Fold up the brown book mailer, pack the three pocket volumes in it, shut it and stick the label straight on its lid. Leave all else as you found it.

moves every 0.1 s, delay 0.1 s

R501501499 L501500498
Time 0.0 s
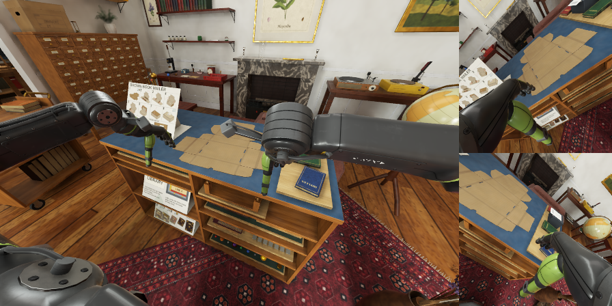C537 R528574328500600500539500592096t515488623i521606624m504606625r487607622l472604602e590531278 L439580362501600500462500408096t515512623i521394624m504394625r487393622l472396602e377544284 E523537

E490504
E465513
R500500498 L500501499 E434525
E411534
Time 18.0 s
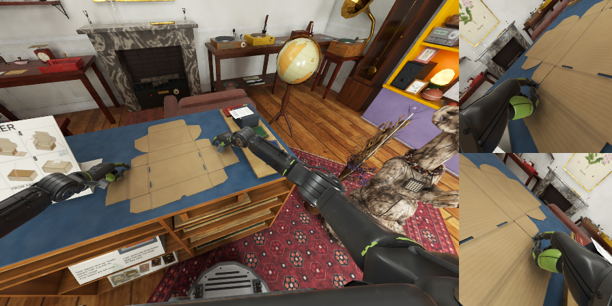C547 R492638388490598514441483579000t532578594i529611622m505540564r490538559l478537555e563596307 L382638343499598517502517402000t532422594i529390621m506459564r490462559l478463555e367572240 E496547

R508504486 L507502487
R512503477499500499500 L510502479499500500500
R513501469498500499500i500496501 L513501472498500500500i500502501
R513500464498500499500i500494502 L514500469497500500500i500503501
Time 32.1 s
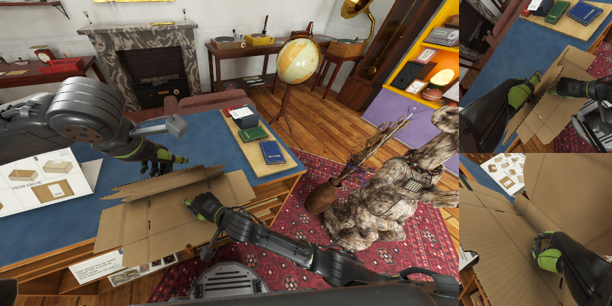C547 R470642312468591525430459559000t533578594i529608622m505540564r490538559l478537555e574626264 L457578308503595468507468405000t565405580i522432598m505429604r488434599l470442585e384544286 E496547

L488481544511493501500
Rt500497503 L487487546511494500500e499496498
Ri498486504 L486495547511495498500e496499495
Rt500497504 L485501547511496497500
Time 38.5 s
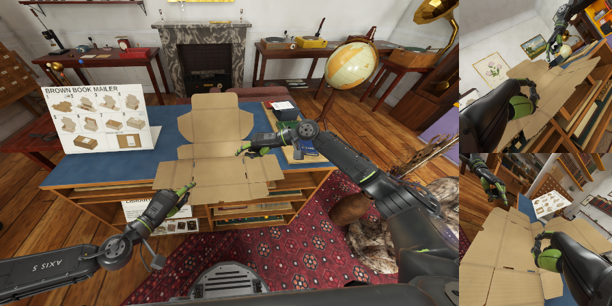C546 R523613355473596507407472525000t533577595i528609621m505540564r490538559l478537555e604589292 L460627316531576557464565433000t532422594i529390621m506460564r490462559l478463555e370578248 E496547

hold
hold
hold
hold
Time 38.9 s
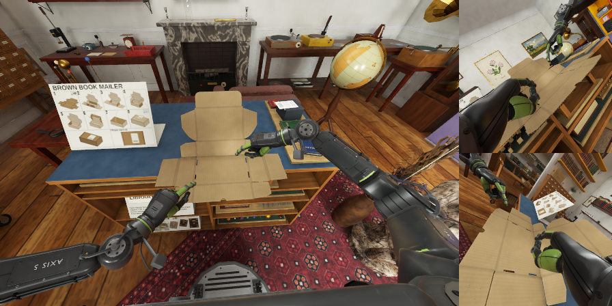C547 R523614354473596506407472525000t533577595i528609621m505540564r490538559l478537555e604589289 L459627315531577556464564432000t532422594i529390621m506460564r490462559l478463555e369577245 E496547

hold
hold
hold
hold
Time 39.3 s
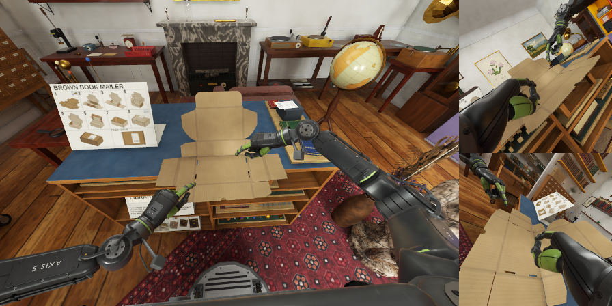C547 R523614354473596507407472525000t533577595i528609621m505540564r490538559l478537555e604589290 L459627316531577557464564433000t532422594i529390621m506460564r490462559l478463555e369577247 E496547

hold
R485514505500495498500 L515510489501498500500
R471528512500491497500 L530520479501497500500
R463535516500489496500 L536524476501496499500
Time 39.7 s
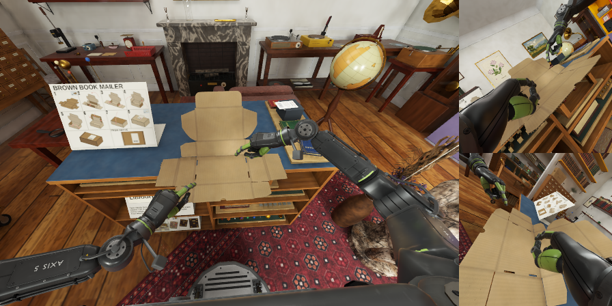C547 R519618356474597505406474520000t533577595i528609621m505540564r490538559l478537555e597591295 L463630313530576558465565432000t532422594i529390621m506460564r490462559l478463555e372585249 E496547

R466535516500490496500 L535524478501495499500
R475535511500493497500 L532527479501496500500
R487535505501496498500 L528529482502497500500e527535502
R497528501 L517531492e519522503
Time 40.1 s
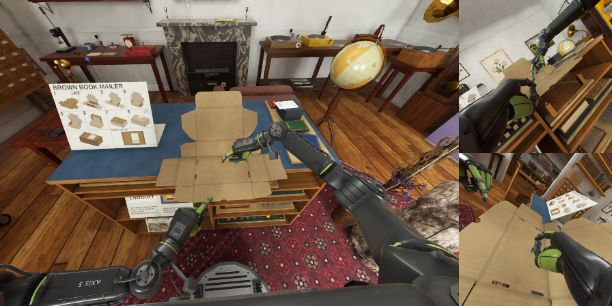C547 R507633361479598501403479509000t533578595i528609621m505540564r490538559l478537555e582595301 L478640303527575561470566432000t532422594i529390621m506460564r490462559l478463555e384603249 E496547

R502519500 L506532502e512512503
R504514499 L500528511
R504514499 L498523517
R503513499i500498501 L498516523
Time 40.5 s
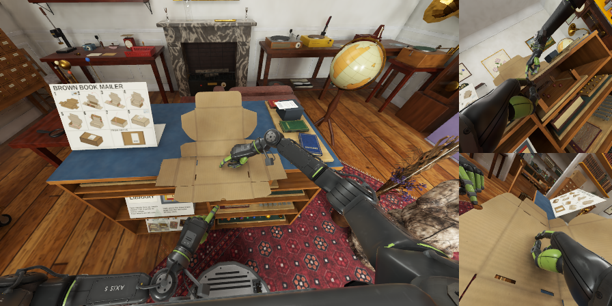C547 R507639362478597502403478508000t533578595i529614619m505540564r490538559l478537555e581597300 L480652306527574562470567432000t532422594i529390621m506460564r490462559l478463555e388607252 E496547

Ri500497502 L498510525
Ri499495503 L498495516
R500509498i499493504 L499480505
Ri498491504 L499473501499500500500e491488505
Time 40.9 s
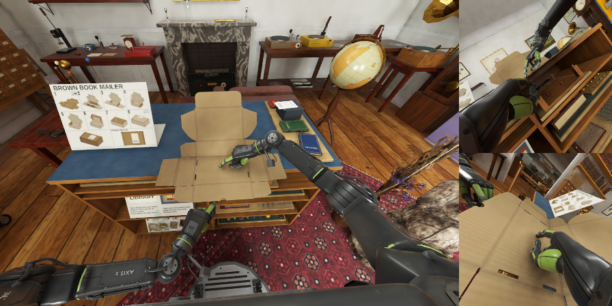C547 R508640362476597502403476507000t533578595i530618617m505540564r490538559l478537555e581598300 L480653314527574561470567432000t532422595i529390621m506460564r490462559l478463555e388606254 E496547

Ri498490505 L499472503499500501500e491487508
Ri499489505 L499472507498501501500
Ri499488506 L498472510497502501500i500496499
Ri499487506 L497473515494504503500i500495498
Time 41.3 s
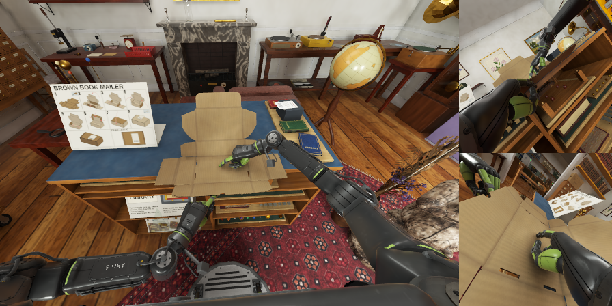C547 R508640363475597502403475508000t533578595i529619617m505540564r490538559l478537555e581598300 L479641316526576559469565430000t532422595i529394623m506460564r490462559l478463555e385600258 E496547

Ri499486506 L495474519491507504500i499494498
Ri499483507 L494478524489510505500i500494498
Ri499482507 L494483528489511506500e489458529
Ri500481507 L493489531490511506500i500492497
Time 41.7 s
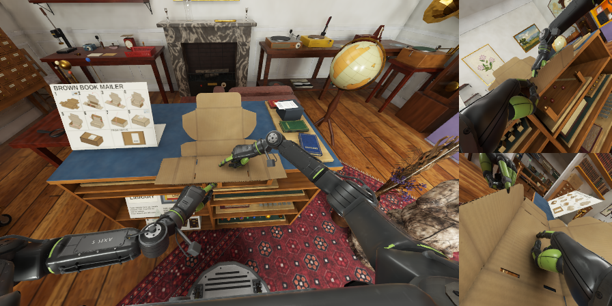C547 R507640363475597502403475508000t533578595i528617618m505540564r490538559l478537555e581598300 L477632324526585545456552427000t532422595i529398624m506460564r490462559l478463555e380587267 E496547

Ri500480507 L493495533491511506500i499490496
Ri501480507 L493506531493510505500i498489496
Ri501479506 L494513528495508503500i498488496
Ri501479506 L496513518496504502500i497488495
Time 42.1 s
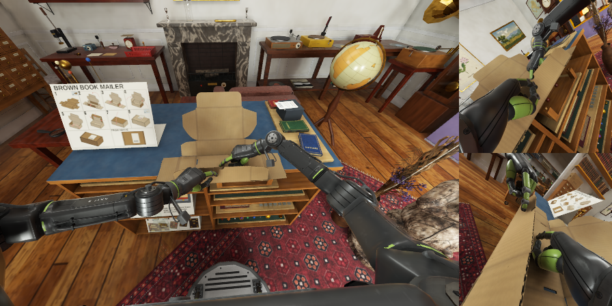C547 R507640363475597502403475508000t533578595i528615620m505540564r490538559l478537555e581598300 L475632335525592531440540430000t532422595i530392622m506460564r490462559l478463555e380575276 E496547

Ri501479506 Li497491496
Ri501477506
Li496496498
Ri501476506
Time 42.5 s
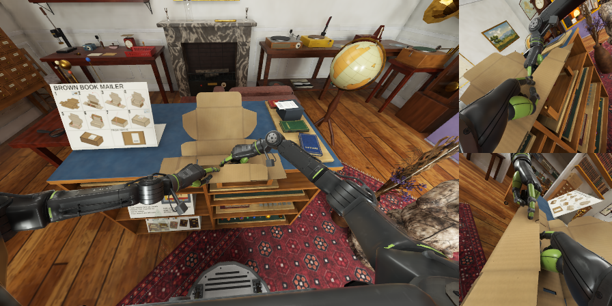C547 R507639363475597503404475508000t533578595i528613620m505540564r490538559l478537555e581598300 L474633338526592528438538432000t532422595i530382618m506460564r490462559l478463555e381575277 E496547

Li496499500e500506497
Ri500475505 Li497501501e500514492
Li497503501e500519488
Ri500475505 Li497503501e501520488
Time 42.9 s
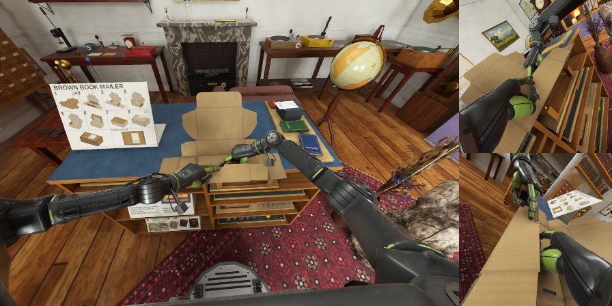C547 R507639363475597503404475509000t533578595i528611621m505540564r490538559l478537555e581598300 L475633338526592528438538432000t532422595i530381617m506460564r490462559l478463555e381580274 E496547

Li497504502e502521487
Ri500475505 Li497506503e503522487
Li497507504e505523486
Ri500474506 Li496508504e506524486
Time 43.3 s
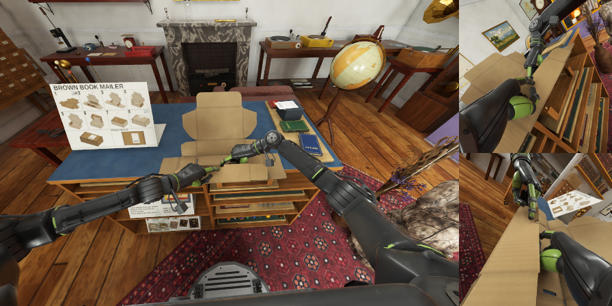C547 R507639363475597503404475509000t533578595i529611621m505540564r490538559l478537555e581598300 L475633338526592529438539431000t532422595i530383618m506460564r490462559l478463555e382589268 E496547

L498505500499499502500i496508504e508524485
Li496509504e510526484
L499506500i496510504e513527484
Li497511504e515528484
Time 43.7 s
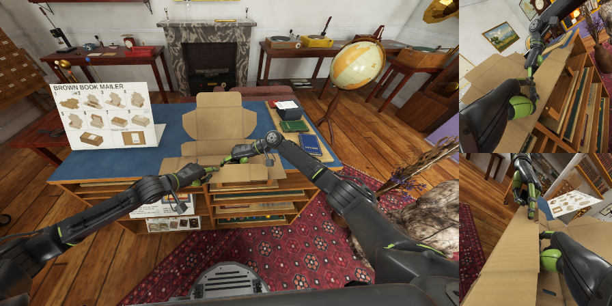C547 R507639363475597503404475509000t533578595i529611621m505540564r490538559l478537555e581598300 L475632338526592529438539432000t532422595i529386620m506460564r490462559l478463555e386600262 E496547

Li497511504e518528483
Ri500473506 Li497512504e522529483
Le526530483
L498508499498499502500i497510503e529530483
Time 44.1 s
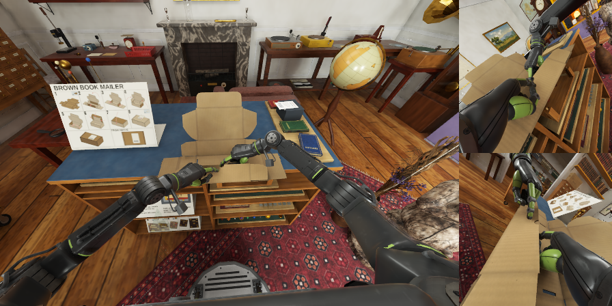C547 R507639363475597503404475509000t533578595i529611621m505540564r490538559l478537555e581598300 L475632339526592529439540432000t532422595i528390621m506460564r490462559l478463555e395612255 E496547

L498501489498501502500e518519484
L497491476498503502500e499503486
L495491466497503503500i499505501
L494501460496504503500i500501500
